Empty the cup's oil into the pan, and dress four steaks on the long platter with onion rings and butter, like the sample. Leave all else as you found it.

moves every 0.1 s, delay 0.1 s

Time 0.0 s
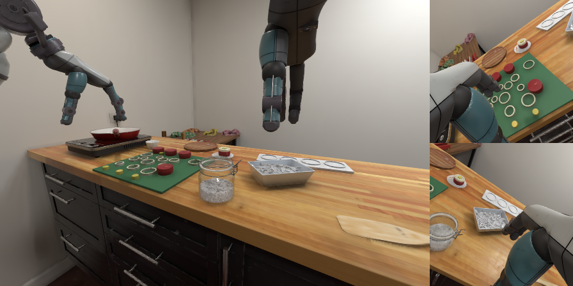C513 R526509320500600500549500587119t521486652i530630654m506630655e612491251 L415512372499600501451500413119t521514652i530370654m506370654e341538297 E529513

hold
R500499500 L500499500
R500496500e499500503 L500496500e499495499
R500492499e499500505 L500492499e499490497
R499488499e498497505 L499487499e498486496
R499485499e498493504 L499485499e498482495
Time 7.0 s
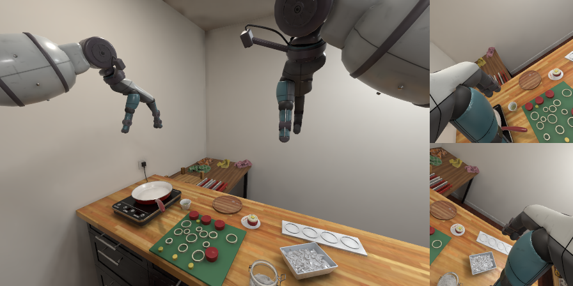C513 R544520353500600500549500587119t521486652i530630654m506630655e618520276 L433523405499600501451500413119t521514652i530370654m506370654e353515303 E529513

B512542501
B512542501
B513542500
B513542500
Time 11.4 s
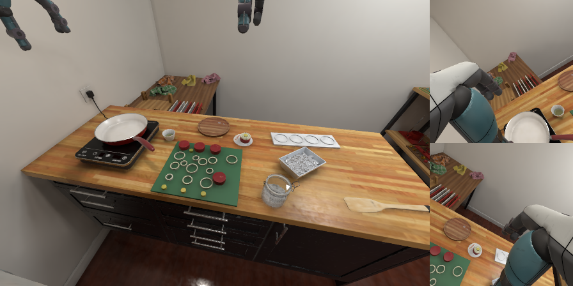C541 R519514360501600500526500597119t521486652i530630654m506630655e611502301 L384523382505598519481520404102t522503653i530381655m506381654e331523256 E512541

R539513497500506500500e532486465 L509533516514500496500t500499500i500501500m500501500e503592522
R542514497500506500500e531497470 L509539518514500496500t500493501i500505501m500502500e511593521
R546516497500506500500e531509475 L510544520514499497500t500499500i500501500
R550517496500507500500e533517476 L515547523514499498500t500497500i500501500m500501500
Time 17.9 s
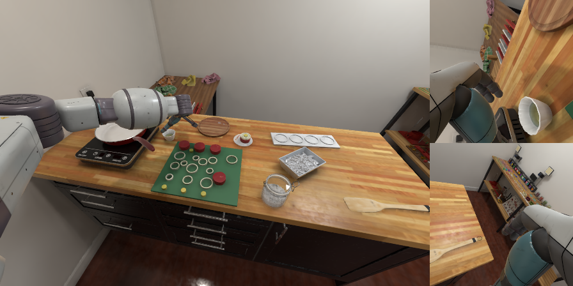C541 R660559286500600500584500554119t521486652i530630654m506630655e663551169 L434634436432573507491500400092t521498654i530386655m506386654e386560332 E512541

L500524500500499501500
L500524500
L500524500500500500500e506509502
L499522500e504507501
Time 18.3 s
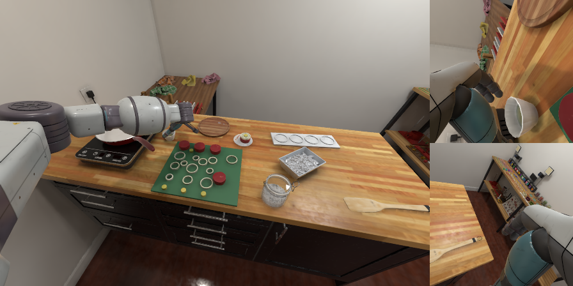C541 R660559286500600500584500554119t521486652i530630654m506630655e663551169 L434643436432573506491500400092t521498654i530386655m506386654e389565333 E512541

L500519500
L500513500
hold
hold
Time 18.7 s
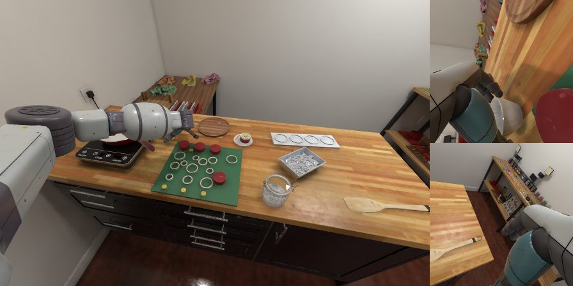C541 R660559286500600500584500554119t521486652i530630654m506630655e663551169 L434651436432573506491500400092t521498654i530386655m506386654e390568333 E512541

hold
L500500499
Lt500498500i500501500m500503500
Lt500496500i500503500m500505500
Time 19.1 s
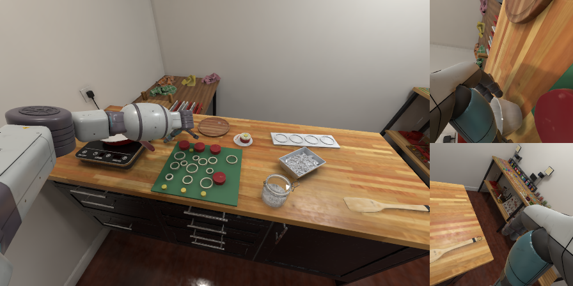C541 R660559286500600500584500554119t521486652i530630654m506630655e663551169 L434651436432573506491500400092t521498654i530386655m506386654e390568333 E512541

Lm500505500
Lt500496500i500504500m500505500
Lt500496500i500503500m500505500
Li500504500m500505500
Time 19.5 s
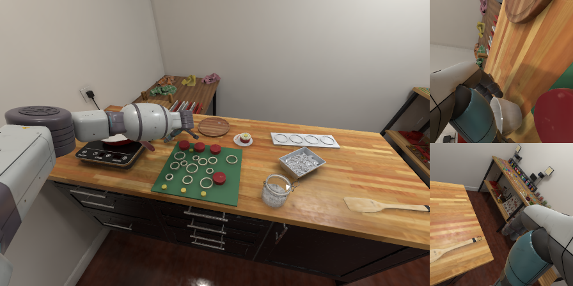C541 R660559286500600500584500554119t521486652i530630654m506630655e663551169 L434651436432573506491500400084t522495653i530390655m506391654e390568333 E512541

Lt500496500i500504500m500505500
Lt500496500i500504500m500505500
Li500504500m500505500
Lt500496500i500504500m500505500
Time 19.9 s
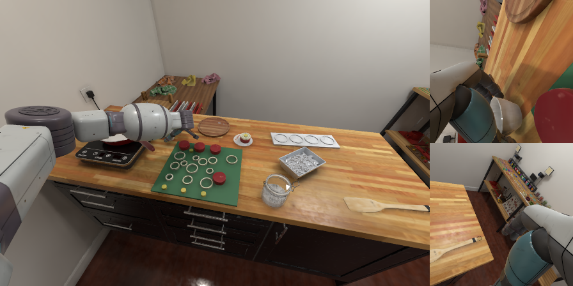C541 R660559286500600500584500554119t521486652i530630654m506630655e663551169 L434651436432573506491500400074t522490653i530394655m506397654e390568333 E512541

Lt500496500i500504500m500505500
Lt500496500i500504500m500505500
Lt500496500i500504500m500505500
Lt500496500i500505500m500501500
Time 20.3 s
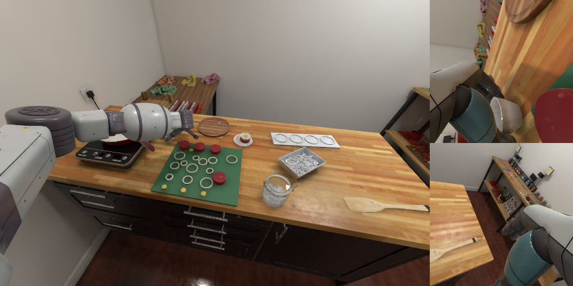C541 R660559286500600500584500554119t521486652i530630654m506630655e663551169 L434651436432573506491500400064t522486653i530399655m506403655e390568333 E512541

Lt500501500i500505500
Li500506500m500499500
Li500506500
Li500506500
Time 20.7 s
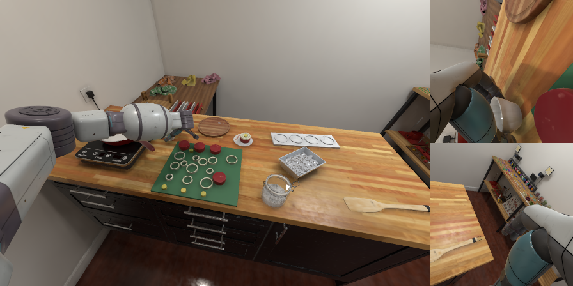C541 R660559286500600500584500554119t521486652i530630654m506630655e663551169 L434651436432573506491500400061t522486653i529406655m506404655e390568333 E512541

Lt500497500i500502500m500501500
Lt500492499i500502499m500503499
Lt500488499i500504499m500504499
Li500505499
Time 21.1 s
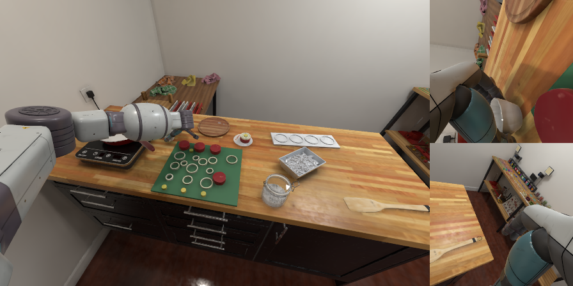C541 R660559286500600500584500554119t521486652i530630654m506630655e663551169 L434651436432573506491500400058t522485653i530408655m506405654e390568333 E512541

Lt500490500i500508499m500504500
hold
Lm500504499
Lt501489499
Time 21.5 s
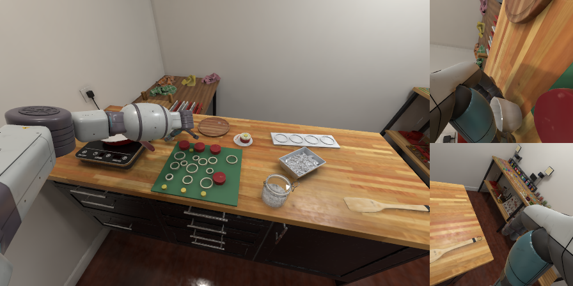C541 R660559286500600500584500554119t521486652i530630654m506630655e663551169 L434651436432573506491500400057t521484653i530408655m506406655e390568333 E512541

hold
hold
L500491500
L500479500
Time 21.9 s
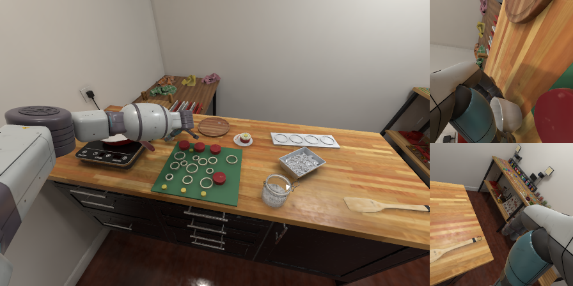C541 R660559286500600500584500554119t521486652i530630654m506630655e663551169 L434651436432573506491500400057t521484653i530408655m506406654e390568333 E512541

L500465501
L501457500e493479500
L500452500e492476500
L500450500e492477499
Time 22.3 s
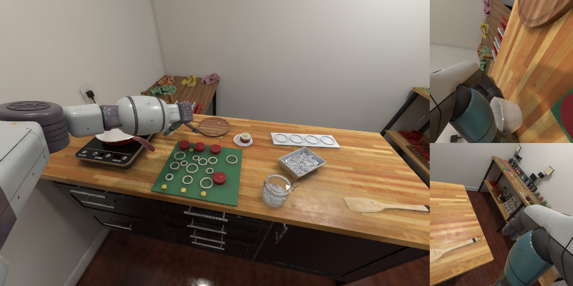C541 R660558286500600500584500554119t521486652i530630654m506630655e663551169 L434639436432573506491500400057t522484653i530408655m506406654e387563332 E512541

L494453500499498498500e489480496
L486455500500496496500e485481492
L472466500500494493500e479486487
L462477500501492489500e474492483
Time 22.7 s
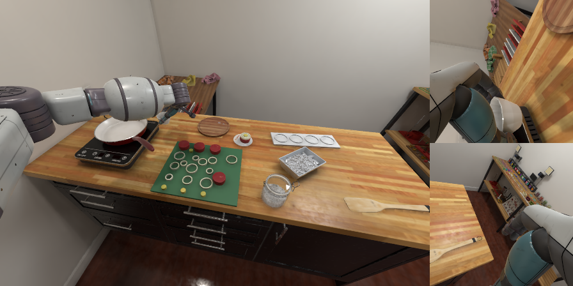C541 R659558286500600500584500554119t521486652i530630654m506630655e663551169 L431620436434575505493500400057t522484653i530408655m506406654e382554330 E512541

L453489500501490487500e471497480
L452494500501490487500e471499479
L453496500501490487500e473500479
L453496500501490487500e475500479
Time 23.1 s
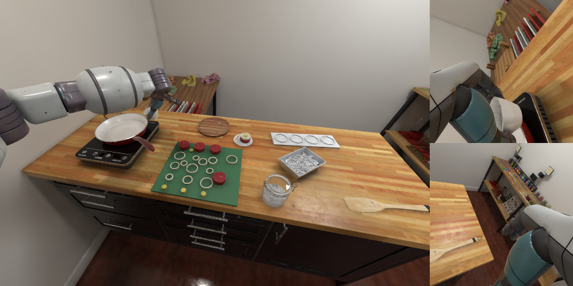C541 R660558286500600500584500554119t521486652i530630654m506630655e663551169 L415614436447585498506502400057t522484653i530408655m506406654e372552323 E512541

L454496499502490487500e476500479
L456497499502491487500e478499479
L461499498502492486500
L467498499503494485500
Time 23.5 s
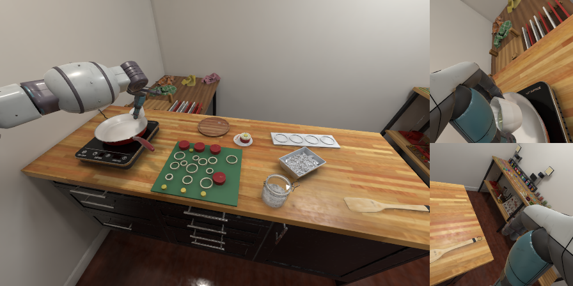C541 R660558286500600500584500554119t521486652i530630654m506630655e663551169 L397613435464593494519501402057t522484653i530408655m506406654e362552315 E512541

L476499499503496485500
L484500498503498485500
L490499498504500484500
L491501498505500484500
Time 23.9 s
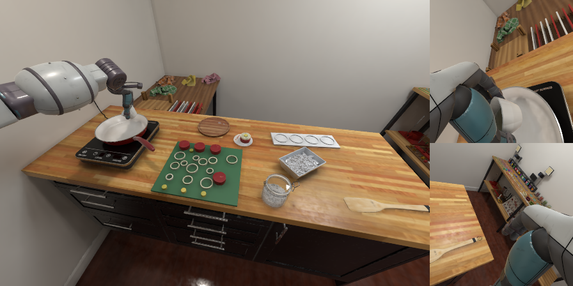C541 R660558286500600500584500554119t521486652i530630654m506630655e663551169 L388613435484599495526500403057t522484653i530408655m506406654e355553307 E512541

L492500498505500484500
L493501498504500484500
L492501498504500484500
L493502498504500485500
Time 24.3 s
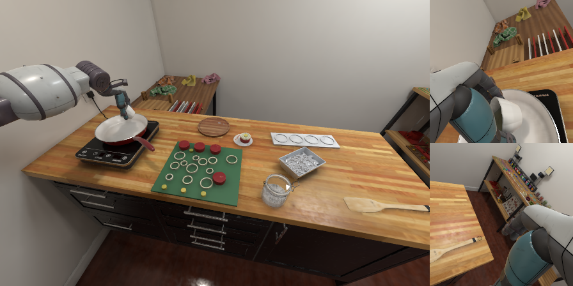C541 R660559286500600500584500554119t521486652i530630654m506630655e663551169 L386613434506600501525500403057t522484653i530408655m506406654e349554300 E512541

L492502498505500485500
L494502498504500485500
L493502498504499485500
L494503499504500486500
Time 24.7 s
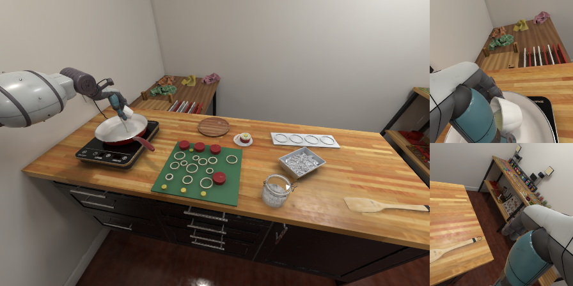C541 R660559286500600500584500554119t521486652i530630654m506630655e663551169 L383614434527596507525500403057t522484653i530408655m506406654e345556293 E512541

R500500500 L493503498504500486500e493501489
L494503498504500485500e494501490
L494503498504500485500
L493503498504500486500
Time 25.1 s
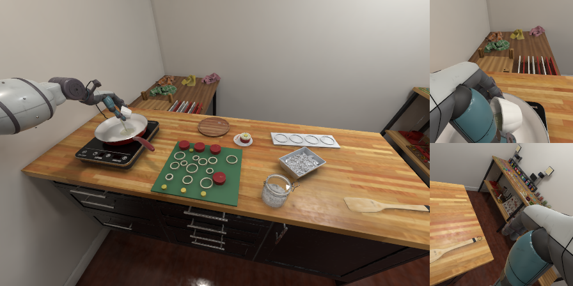C541 R659558286500600500584500554119t521486652i530630654m506630655e663551169 L382615433545588512525500403057t522484653i530408655m506406654e342557289 E512541

L492503498504499485500
L493503498504499485500
L493502498504500484500
L493502498505501484500
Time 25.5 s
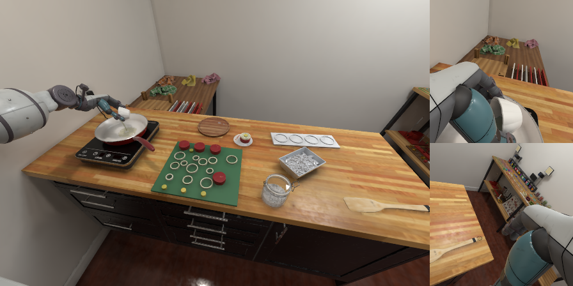C541 R660559286500600500584500554119t521486652i530630654m506630655e663551169 L380616433562577517526500403057t522484653i530408655m506406654e341559286 E512541

L492503498505500484500
L493503498504500484500
L493502498504500483500
L493502498504500484500
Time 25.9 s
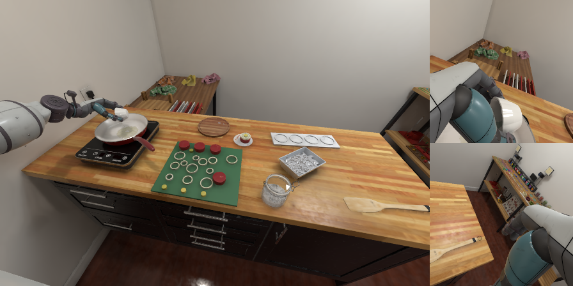C541 R660559286500600500584500554119t521486652i530630654m506630655e663551169 L378616432577560520525500403057t522484653i530408655m506406654e341565284 E512541

L494503499504499486500
L495502499503499489500e503519498
L497501499501500493500e503516498
hold
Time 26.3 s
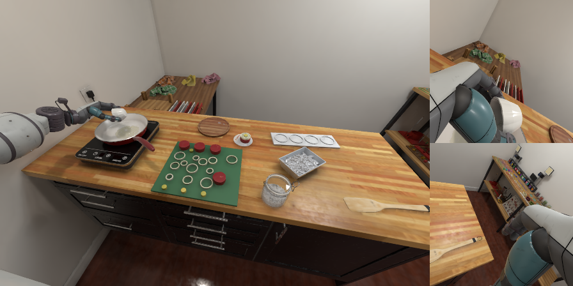C541 R660559286500600500584500554119t521486652i530630654m506630655e663551169 L375616432587544524526500403057t522484653i530408655m506406654e342572283 E512541

L500499500500500499500
hold
hold
hold
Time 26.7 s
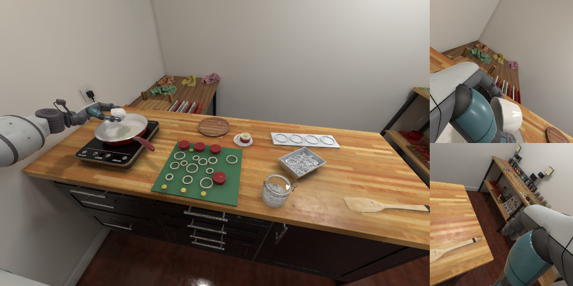C541 R659558286500600500584500554119t521486652i530630654m506630655e663551169 L375616432588541524526500403057t522484653i530408655m506406654e342574283 E512541

hold
hold
hold
hold
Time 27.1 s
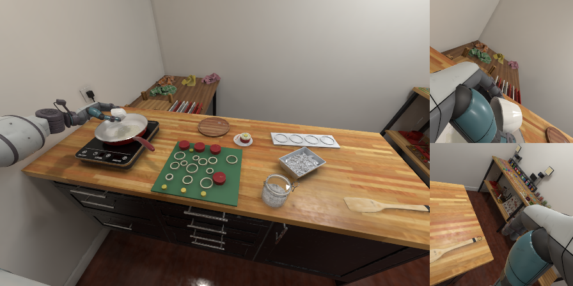C541 R660558286500600500584500554119t521486652i530630654m506630655e663551169 L375616432588541524526500403057t522484653i530408655m506406654e342574283 E512541

hold
hold
hold
hold
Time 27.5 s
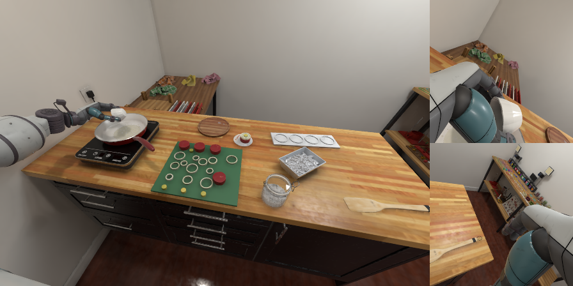C541 R659559286500600500584500554119t521486652i530630654m506630655e663551169 L375616432588541524526500403057t522484653i530408655m506406654e342574283 E512541

hold
L502499500499500504500
L504498501498500508500
L506496501497500512500
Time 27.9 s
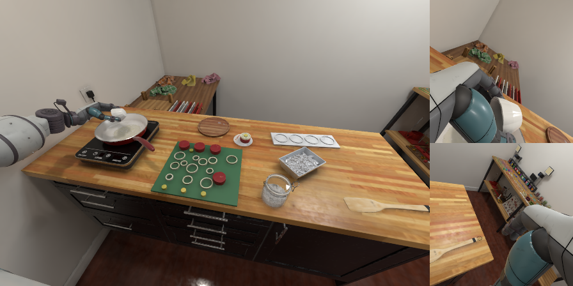C541 R660558286500600500584500554119t521486652i530630654m506630655e663551169 L375616432587543523526500403057t522484653i530408655m506406654e342574283 E512541

L508496502495500516500
L509495502495500518500
L509495503495500519500
L509496502495500520500
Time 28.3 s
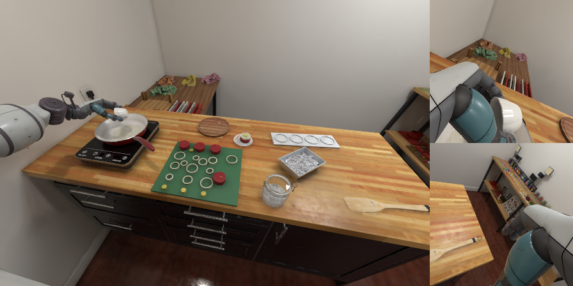C541 R660558286500600500584500554119t521486652i530630654m506630655e663551169 L378615432577560521526500403057t522484653i530408655m506406654e341566284 E512541

L510495502495501520500
L509495502495501520500
L509496502494500520500
L508495503494500520500
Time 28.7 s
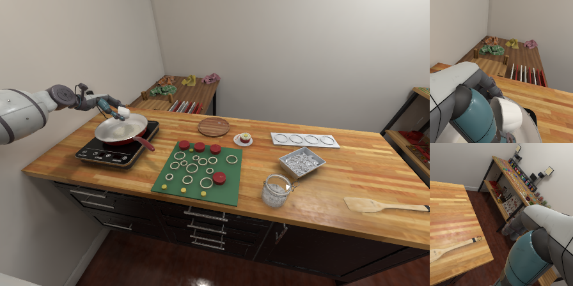C541 R659559286500600499584500554119t521486652i530630654m506630655e663551169 L381615433558580515526500403057t522484653i530408655m506406654e341561286 E512541

L508494503495500520500
L507495502495500520500
L509495502495500519500
L511495502495501519500
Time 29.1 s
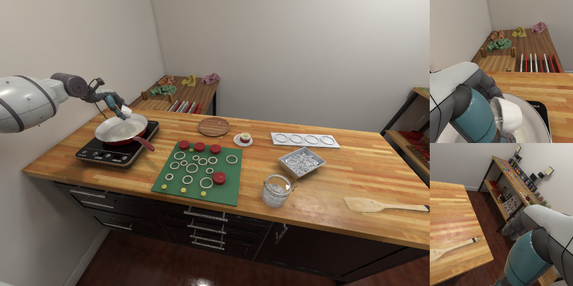C541 R659559286500600499584500554119t521486652i530630654m506630655e663551169 L383613434534593509526500403057t522484653i530408655m506406654e344558291 E512541

L514496502495502520500
L522497502496504520500
L529498502496505519500
L538501502497507519500
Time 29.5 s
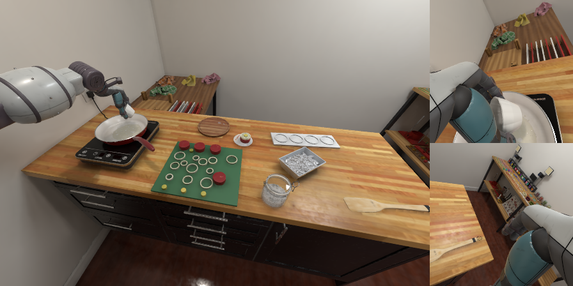C541 R660558286500600499584500554119t521486652i530630654m506630655e663551169 L387612434509600503524501403057t522484653i530408655m506406654e349557299 E512541

L544501502498508518500
L549502502498510517500
L550503502498510517500e525499528
L551503502498510517500
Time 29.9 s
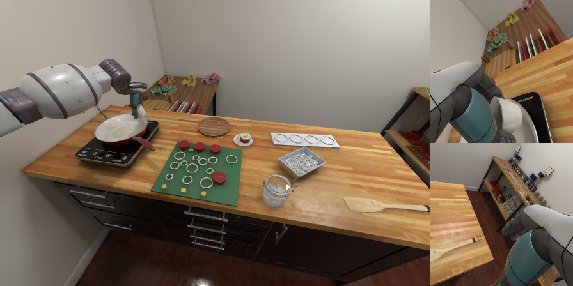C541 R659559286500600499584500554119t521486652i530630654m506630655e663551169 L402612435484599501513503401057t522484653i530408655m506406654e357558309 E512541

L550503501498509517500
L550504501498509517500
L547510501498509518500
L539524501499507518500e534505525
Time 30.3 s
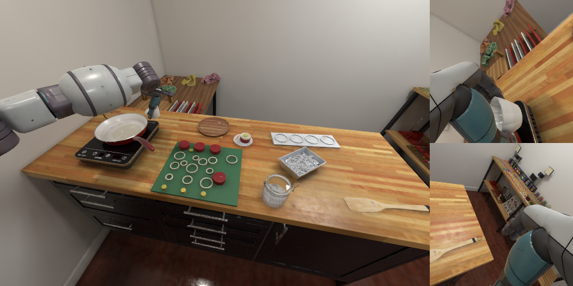C541 R659558286500600500584500554119t521486652i530630654m506630655e663551169 L422613436461592502500502400057t522484653i530408655m506406654e368558320 E512541

L530539500500505518500e532510521
L517551500500503516500e527517516
L508557499500502513500e523523511
L501553500501500510500e518523507
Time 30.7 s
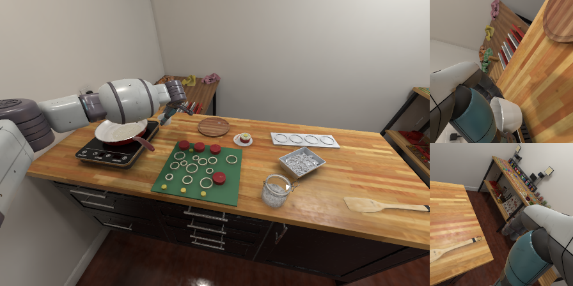C541 R659559286500600499584500554119t521486652i530630654m506630655e663551169 L433626436440580505492500400057t522484653i530408655m506406654e381562329 E512541

L500543500501500507500e515519504
L500537499e510516502
L501529499t502489499m501502500e506513500
L500520499e503509500
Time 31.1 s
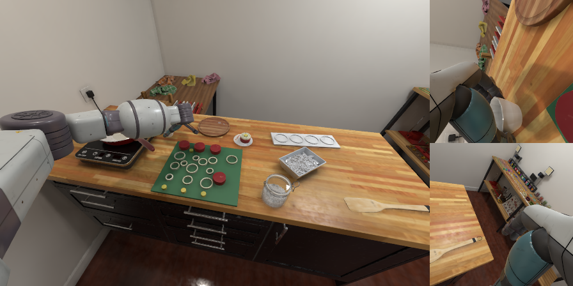C541 R659558286500600500584500554119t521486652i530630654m506630655e663551169 L434645436432573505492499400057t522484653i530408655m506406654e388570331 E512541

L500514499e502506500
hold
hold
L500501500
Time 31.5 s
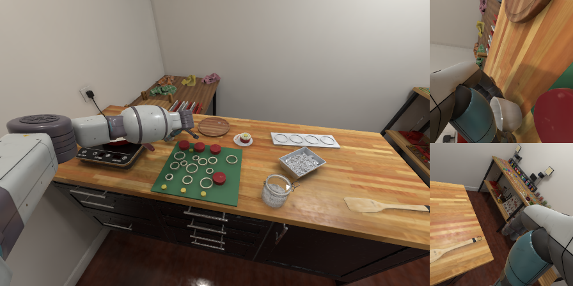C541 R659558286500600500584500554119t521486652i530630654m506630655e663551169 L434651436432573505492500400057t522483653i530408655m506406655e389573331 E512541

hold
hold
hold
Lt500494500i500504500m500502500
